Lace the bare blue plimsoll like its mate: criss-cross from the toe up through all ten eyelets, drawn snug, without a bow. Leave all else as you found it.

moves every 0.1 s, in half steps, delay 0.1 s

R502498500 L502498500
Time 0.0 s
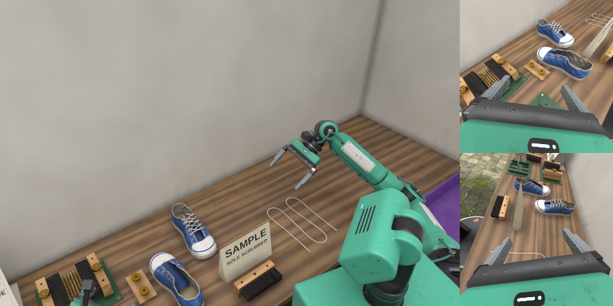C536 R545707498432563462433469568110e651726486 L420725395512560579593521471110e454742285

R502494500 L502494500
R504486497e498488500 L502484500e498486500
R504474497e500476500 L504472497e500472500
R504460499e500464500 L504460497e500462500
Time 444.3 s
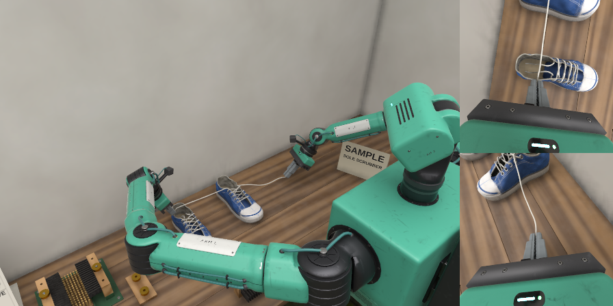C536 R557752550441579484473499596001e669668535 L447743493533592523557500418002e454670393

R495530446500526500500
R495526456500522500500
R497524464500518500500e455466507
R499524474500510500500e476500503 Le502500510
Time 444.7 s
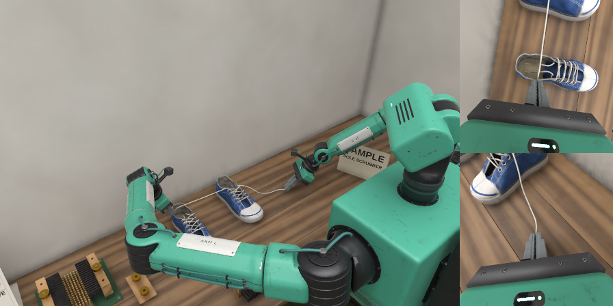C536 R556760540439579495491499600001e664659536 L446743493533592523557500418002e454670393

R503526483500506500500e496532499
R504518491
R504504497500500502516
R502498498
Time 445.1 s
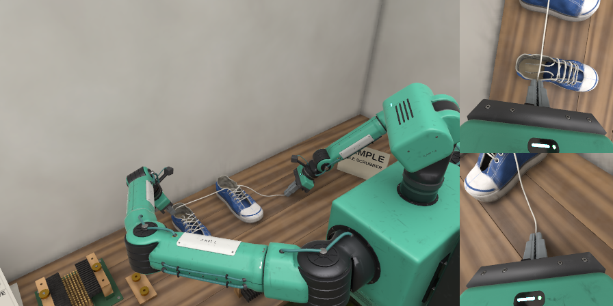C536 R556764537438579498495499600001e662661536 L447743493533592523557500418002e454670393

hold
hold
R501496496
R501478496e508504498
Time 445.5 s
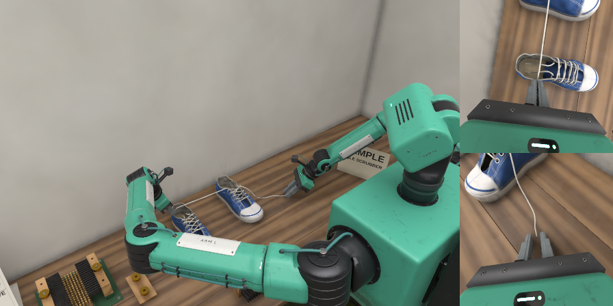C536 R556764537438578498495499600017e662661536 L446743493533592523557500418002e454670393

R499456496e526502497
R490438500500494502500e526502497
R474428503503486504500e512506498
R458440507503476505500
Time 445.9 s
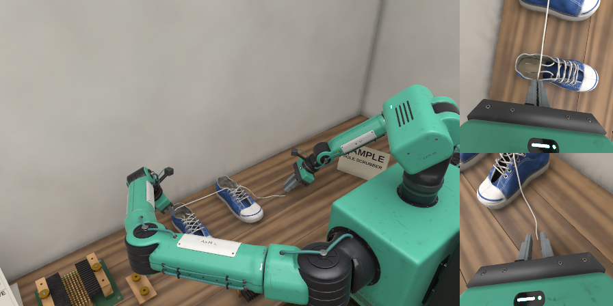C536 R554754537437578496491498600017e667662535 L447743493533592523557500418002e454670393

R451462510504470507500
R447476511504470509500
R445476511506468509500
R447478511506468509500
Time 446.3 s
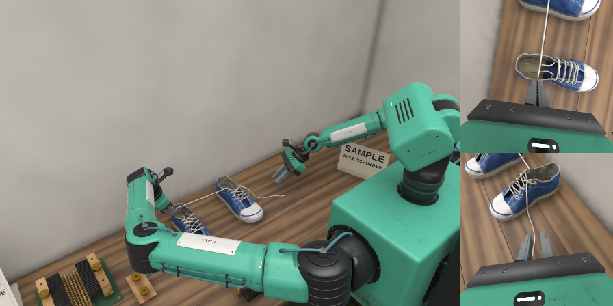C536 R543746540435575484471494595017e664666536 L446743493533592523557500418002e454670393

R445478511506468509500 L502496498
R440482506504470509500
R435486501502472510500
R433496492502480508500
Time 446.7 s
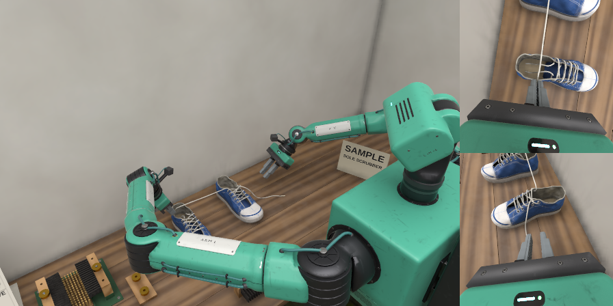C536 R530742542436571471449489585017e654674536 L446743493533592523557500418002e454669393

R437504480499488504500
R448508476496494503500
R461506480496500501500
R481504488
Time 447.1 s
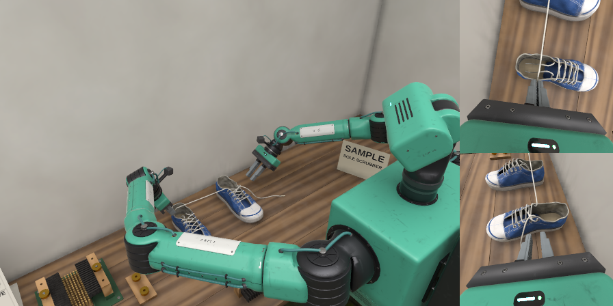C536 R517743539436568464442489581017e640680534 L446743493533592523557500418002e454669393

R495500497
hold
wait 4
R504498499 L504498499
hold
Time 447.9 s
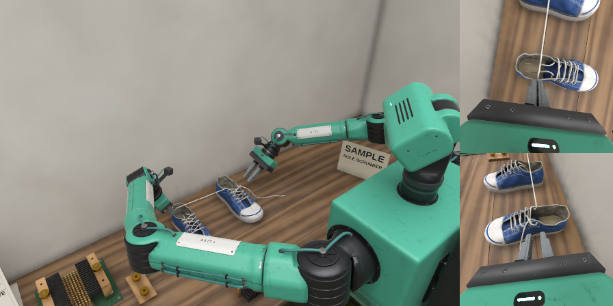C536 R515743538436568464443489582017e637681533 L446743493533592523557500418002e454669393

R504498499 L504498499
hold
hold
R491492506502498489494
R482486512506498478490
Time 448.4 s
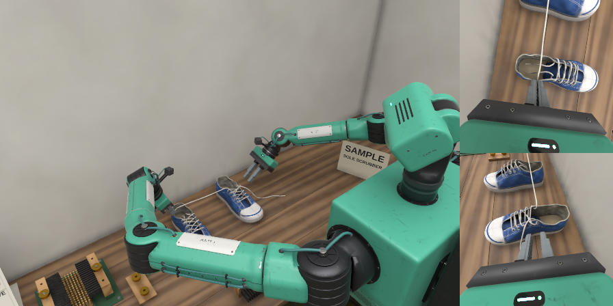C536 R515744538436568464443489582017e637681534 L447743493533592523557500418002e454669393

R474480514508498472500
R475482515510498469500
R470484512512498469500
R469490507516500470500
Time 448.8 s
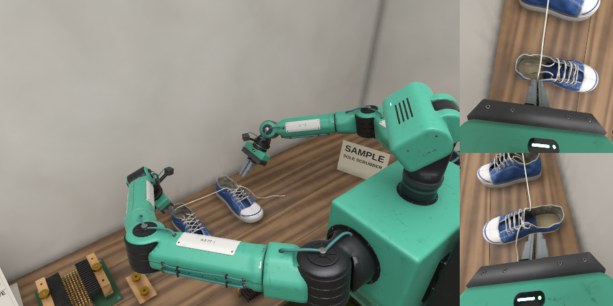C536 R510741542451581467440497580005e623672532 L447743493533592523557500418002e454669393

R465498499519500472500
R462508494519500474504
R465530489518500478504
R475552487515500483504
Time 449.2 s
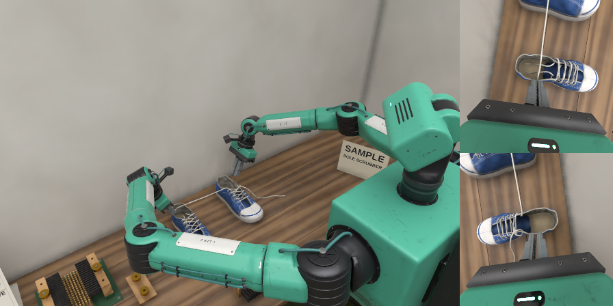C536 R502741542471593478439500580005e604666525 L447743493533592523557500418002e454669393

R483566489510500488500
R488566490508500490500
R496554493
R501542496
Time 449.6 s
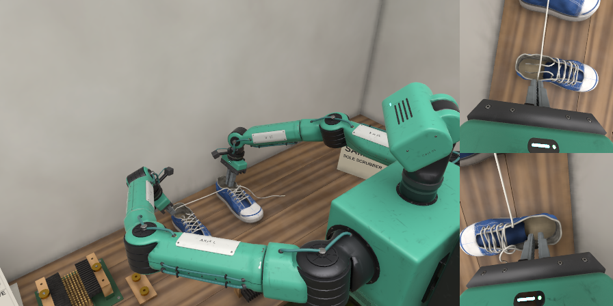C536 R496754540481597486439500579008e591672516 L447743493533592523557500418002e454669393

R504534499502502500503
R506530501500502500503
R506518499500500500495
hold
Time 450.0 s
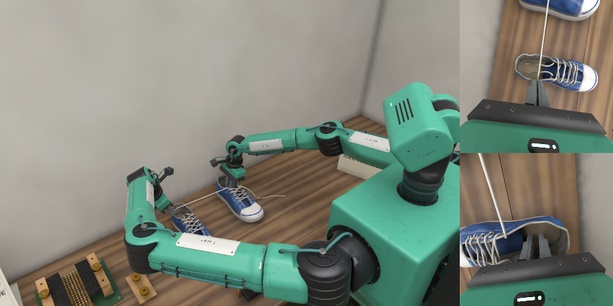C536 R496761540482598487440500580011e588677513 L447743493533592523557500418002e454669393

R503516504
hold
hold
hold
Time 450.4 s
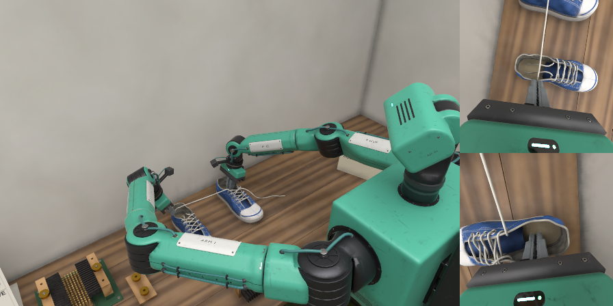C536 R496761540483598486440500580003e587678512 L447743493533592523557500418002e454670393

L500498500
L495498497
L492498493
L491498494
L491498494
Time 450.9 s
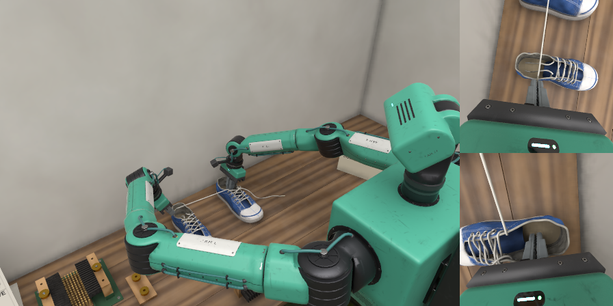C536 R496761540483598487440500580003e587678512 L446743492533592523557500418002e454670393

L490498492
L490498492
L490498492
L490498492
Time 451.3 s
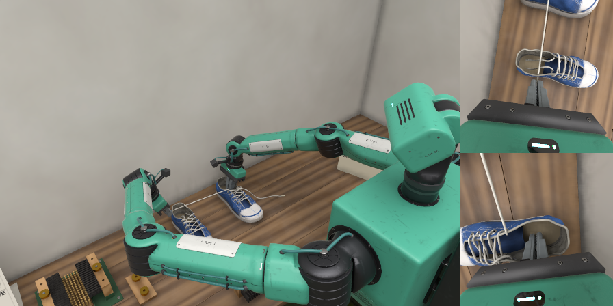C536 R496761540483598487440500580003e587678512 L444743491533591523557500418002e454670392

L488498490
L488498490
R502500500500500500500 L504498501
hold
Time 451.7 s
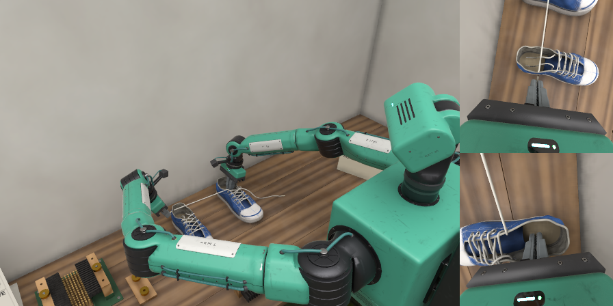C536 R496761540483598486440500580003e587678512 L443743490533591523557500418002e454670391

hold
hold
L500496498
hold
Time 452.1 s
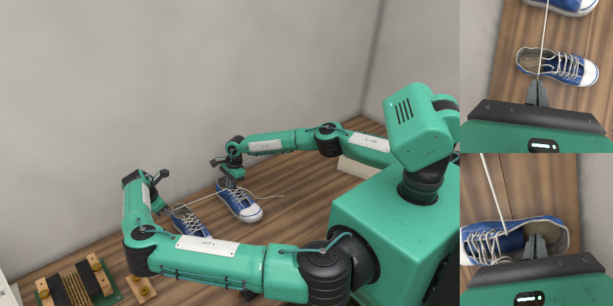C536 R496761540483598486440501580003e587677512 L443743491533591523557500418002e453670391

hold
L504498501
R504494499 L507498503
R504474497498500502500 L507498503
